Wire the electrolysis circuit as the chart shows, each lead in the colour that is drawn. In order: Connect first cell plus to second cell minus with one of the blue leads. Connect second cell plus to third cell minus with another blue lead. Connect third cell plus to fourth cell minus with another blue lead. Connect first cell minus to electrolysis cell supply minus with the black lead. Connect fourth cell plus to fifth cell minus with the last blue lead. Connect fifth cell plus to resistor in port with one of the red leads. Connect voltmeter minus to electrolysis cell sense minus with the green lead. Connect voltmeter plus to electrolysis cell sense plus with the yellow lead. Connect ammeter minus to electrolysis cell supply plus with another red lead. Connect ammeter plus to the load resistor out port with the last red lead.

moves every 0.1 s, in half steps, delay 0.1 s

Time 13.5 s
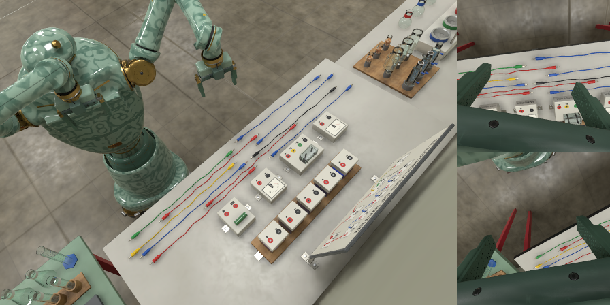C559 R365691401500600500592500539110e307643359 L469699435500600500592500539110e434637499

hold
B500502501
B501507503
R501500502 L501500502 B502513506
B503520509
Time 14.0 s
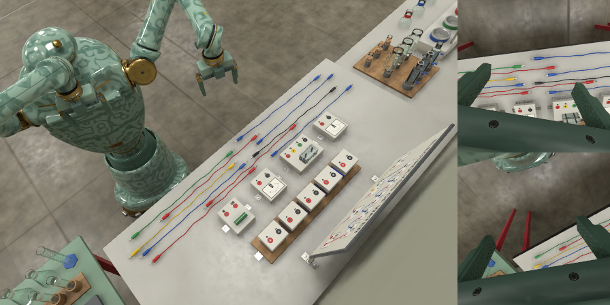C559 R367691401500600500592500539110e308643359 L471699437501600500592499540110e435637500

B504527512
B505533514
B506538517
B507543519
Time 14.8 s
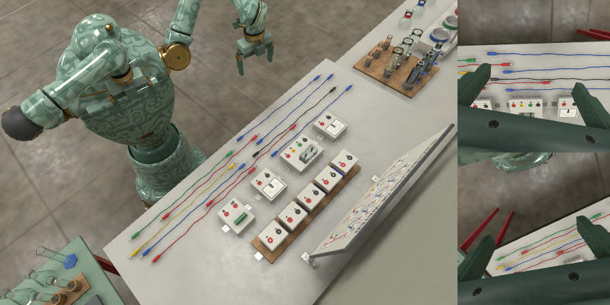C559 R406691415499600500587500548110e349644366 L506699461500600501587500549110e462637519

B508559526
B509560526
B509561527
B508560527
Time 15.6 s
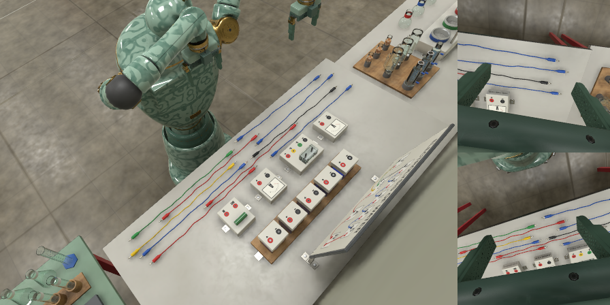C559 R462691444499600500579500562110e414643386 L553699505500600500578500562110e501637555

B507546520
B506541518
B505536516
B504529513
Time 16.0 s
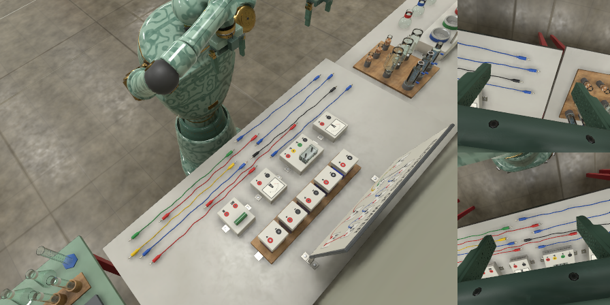C559 R482691457499600500575500566110e438643397 L569700524500600500574500567110e514637571

B504523510
B503517508
B502511505
hold
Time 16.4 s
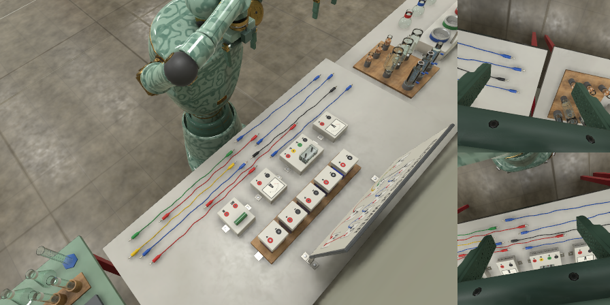C559 R491691464499600500573501568110e451643404 L577700533500600500572500569110e521637580

hold
hold
hold
hold
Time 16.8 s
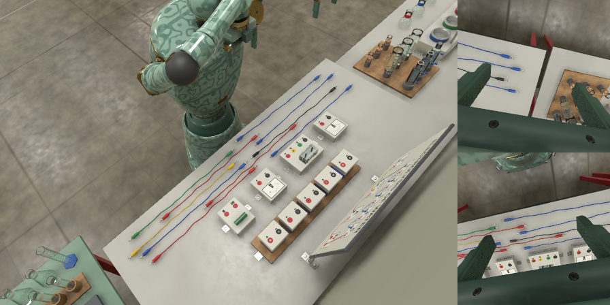C559 R491691464499600500573500568110e452643404 L577699533500600501572500569110e522637581

hold
L500500500
L506504501496502498500
L511508503495504496500
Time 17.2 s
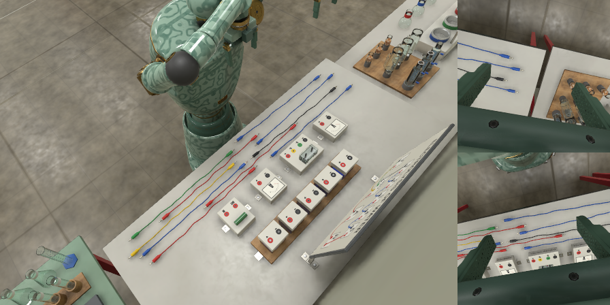C559 R491691464499600500573500568110e452644404 L577700533500600500572500569110e522637581

L518512503493506493500e504514514
L523518500490506492500e506520517
L528524499488508489500e509528523
L536528497486512485500e512536528
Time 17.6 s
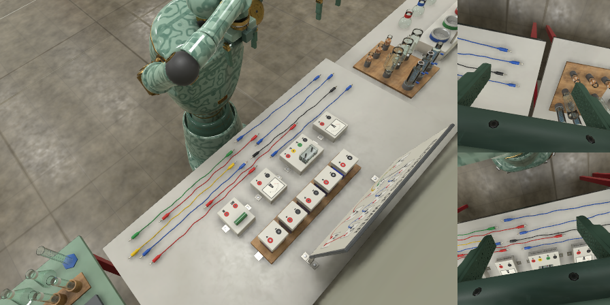C559 R491691464499600500573500569110e452644404 L582703533505600494575500566110e523641584

L541530494485516483500e515540528
L545534489483518480500e518548529
L548536479483522476500e521554530
L552538470482524471500e524560527
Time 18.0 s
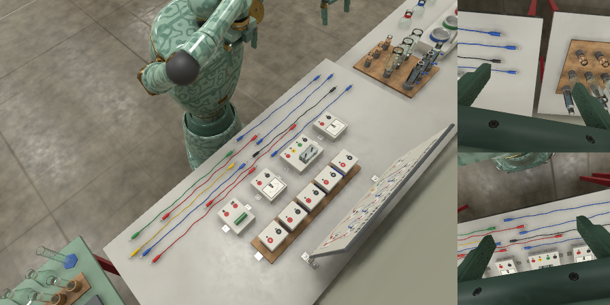C559 R491691464499600500573500569110e452644404 L591710532517597481583497556110e527650590

L553538460480528468500e527566525
L552536444481534465500
L552530428479540459500
L547522409479544454500
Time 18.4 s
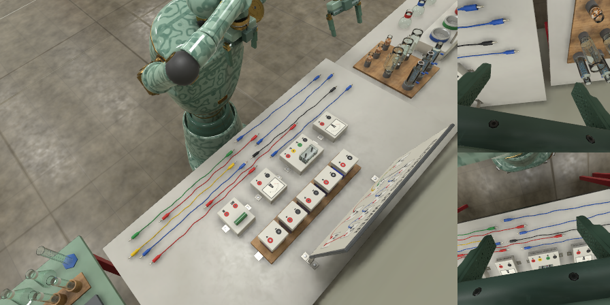C559 R491691464499600500573500569110e452643404 L603719522532587462591483537110e533663595

L537510392479546447500e548576494
L525496377478550441500e552576485
L513478365475550438500e554570474
L500462366472544440500e549552469
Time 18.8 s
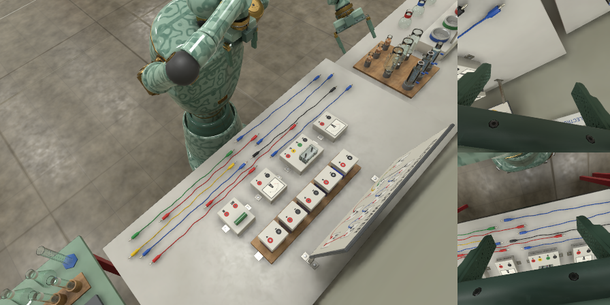C559 R491691464499600500573500569110e452643404 L611721498544563436586450510110e544680594

L500498500500500500500
hold
hold
L498502501
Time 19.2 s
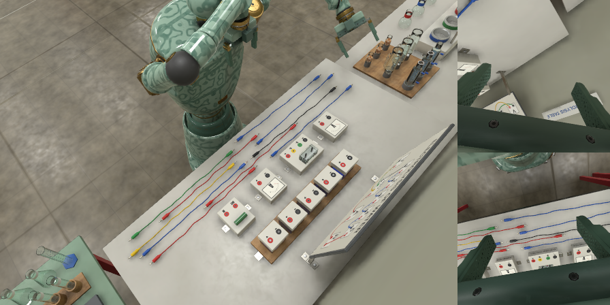C559 R491691464499600500573500569110e452644404 L611720494544559432583445507110e547684592

hold
R500500500500500500460
R503498493497506499460
R512500478493518500460
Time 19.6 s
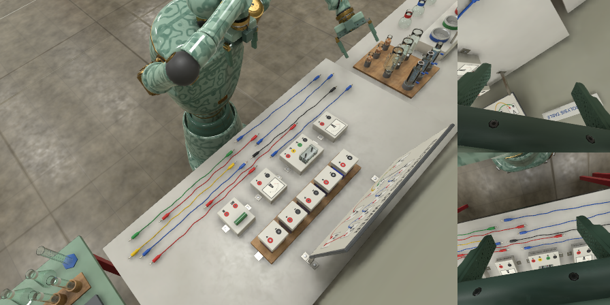C559 R491691464499600500573501568096e452644404 L611720494544559433584445507110e547684592

R518512465488526500460
R522530460486530500460
R525544456486532500468
R526552455486532500500
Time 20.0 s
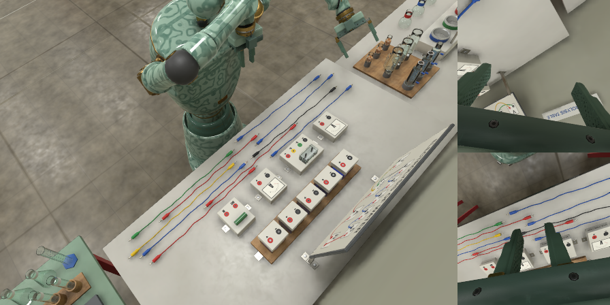C559 R496696456498600491585506552018e452643404 L611720494544559433584446507110e547684592

R525556456486532500500
R524554459486532500500
R522550460486532500500
R521548461486532500500
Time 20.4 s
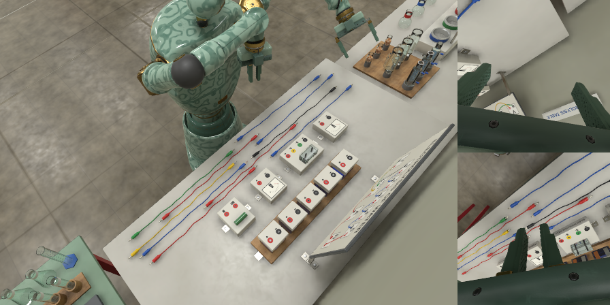C559 R501708447494598482595511529018e455646404 L611720494544559433584446507110e547684592

R519546462486532500500
R520546464486532500500
R518544465486532500500
R518544465486532500500
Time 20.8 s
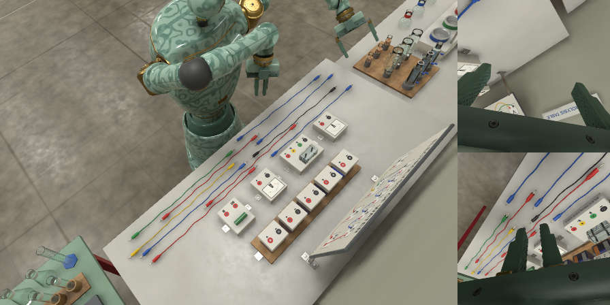C559 R506718438488596473599513504018e459650405 L611720494544559433584446507110e547683592

R518544465484532501500
R518544465484532501500
R519544467486532500500
R518546465486532500500
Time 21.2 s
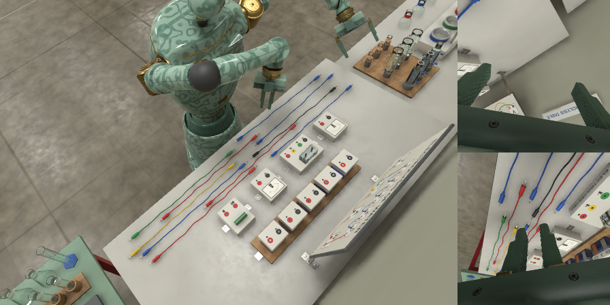C559 R510728431480592466597513478018e465655407 L611720494544559433584446507110e547683592

R518546465486532500500
R518546465486532500500
R520548464486532500500
R520548464486532500500
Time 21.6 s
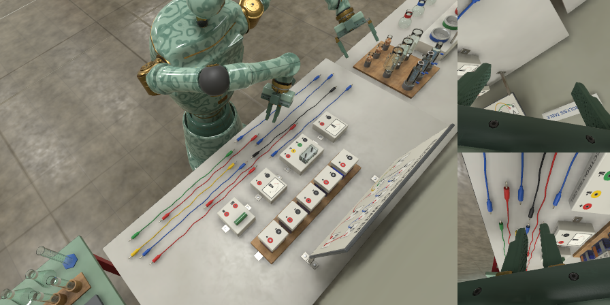C559 R514739423471588462588509453018e471662410 L611720494544559433584446507110e547683592

R521550461486530500500
R522554460486530500500
R522554460487528498500e524564509
R523550462489524497500e517572501
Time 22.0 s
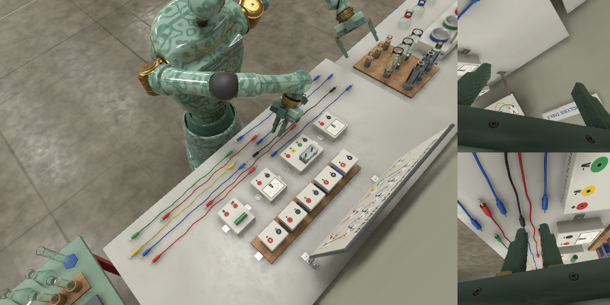C559 R519750414461583461574504433018e477672413 L611720494544559433584446507110e547683592

R515536472493516500500e511556503
R506516487
R501502497499500498500
R500498500499500498500
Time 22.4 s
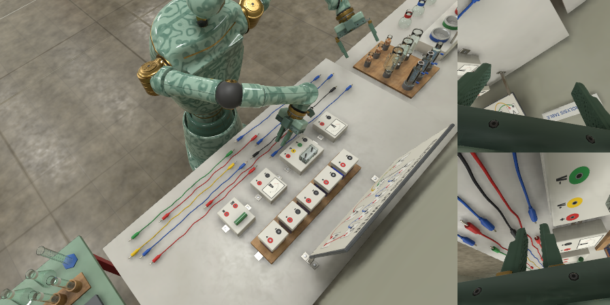C559 R521757410457582461567501426018e480684414 L611720494544559433584446507110e547683592

R500498500
hold
hold
L501496497498502497500
L505492492497502492500
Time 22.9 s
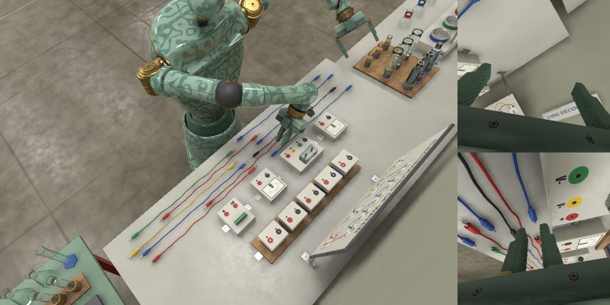C559 R522756410458582461567500426018e480684414 L611720494544559432583445507110e547683592

L510488486497504488500
L513484480495506484500
L515478474494508478500
L514472470492510472500
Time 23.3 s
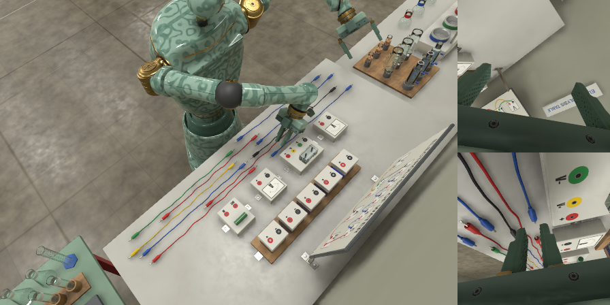C559 R522756410458582461567500426018e480684414 L614718491547552429578437506110e548684591

L515468463490512469500
L512464455490516464500
L506458449489518460500
L499452444487522456500
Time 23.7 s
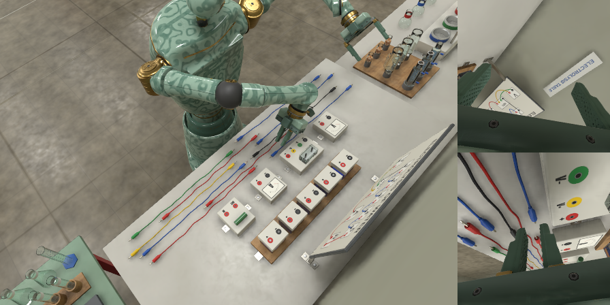C559 R522756410458582461567500426018e480683414 L617711482551535421560420503110e552687588

L485448438487526452500
L475446433487530449500
L461446430490532445500
L444450429489536441500
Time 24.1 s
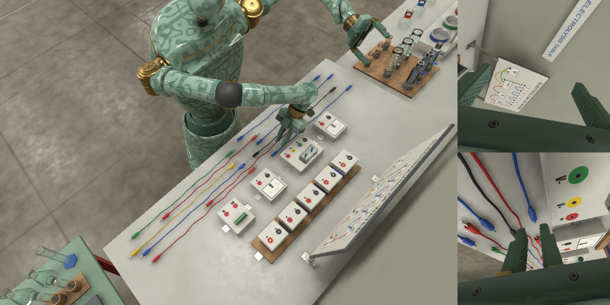C559 R522756410458582461567500426018e480683414 L614700468541510410528404502110e557691583

L428454429490542438500
L413464432492546437500e530510458
L396478435494550433500e532502452
L387492443496554432500e531496451
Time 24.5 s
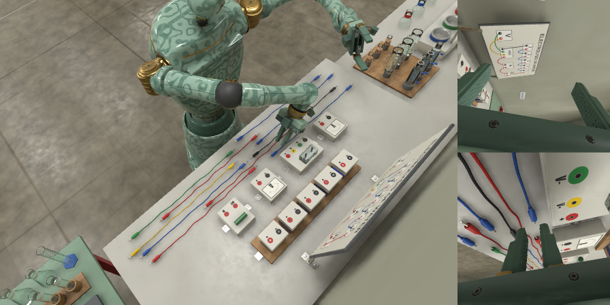C559 R522756410458582461567500426018e480683414 L598691452511492401482402506110e564695575

L379512453500556432500
L378532463505558431500
L382550477509562431500
L393568491513562431500
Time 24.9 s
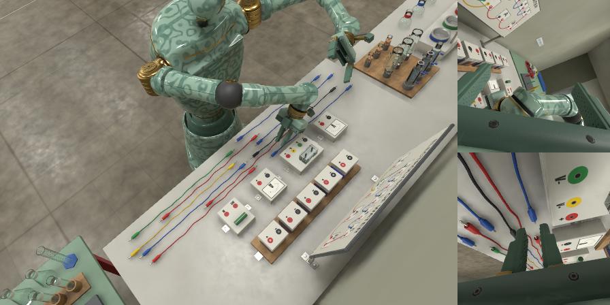C559 R522756410458582461567500426018e480684414 L572695441465500406441422522110e570694564

L412582505519560432500
L432592519522560432500e516472443
L456596527527558434500
L483594537532552433500
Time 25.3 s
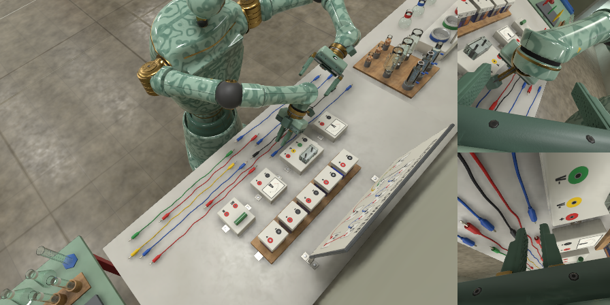C559 R522756410458582461567500426018e480684414 L554713442437538432424453545110e574690552

L507590542536546433500
L531576547538542436500
L550560547539538438500
L564544547540530440500e499466456
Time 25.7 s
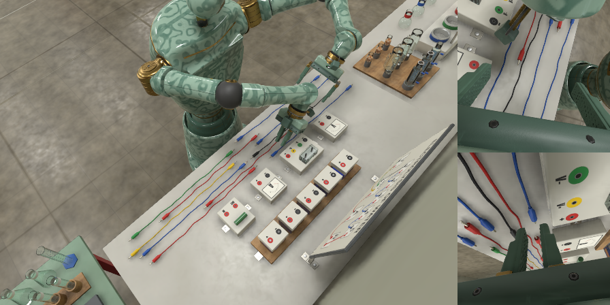C559 R522756410458582461567500426018e480684414 L556732451448580469425475561110e575683541

L572528547540524440500e496468460
L574512548540522443500e493462462
L572498547537518446500e492460468
L568488545535516450500e490464473
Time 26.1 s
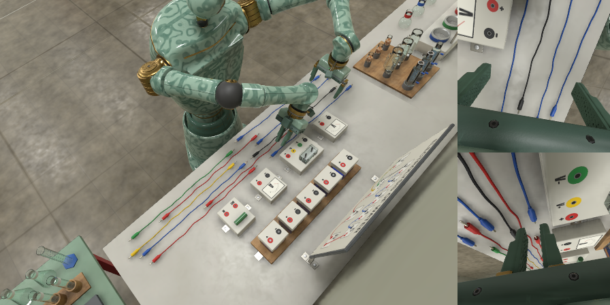C559 R522756409458582461567500426018e480683414 L572737462484599502429487570110e575675533

L564478543533512454500e488462477
L558470537529508456500e488466481
L551466532525506461500e488470481
L542466526523504465500e488472481
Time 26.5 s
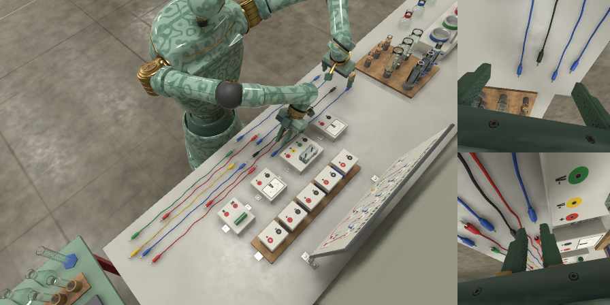C559 R522756410458582461567500426018e480684414 L585733470518595525432494573110e572667528

L534466521519502470500e490476487
L527468516513502475500e492482491
L520474513509502480500e493486493
L515482509508500486500e495490496
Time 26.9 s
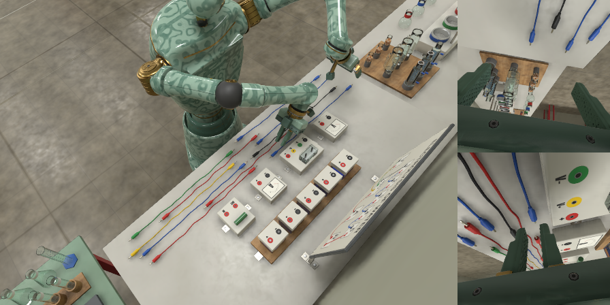C559 R522756410458582461567500426018e480683414 L592726475538585536433499574110e570662526

L509488506505500492500
L502494503502500496500
hold
hold
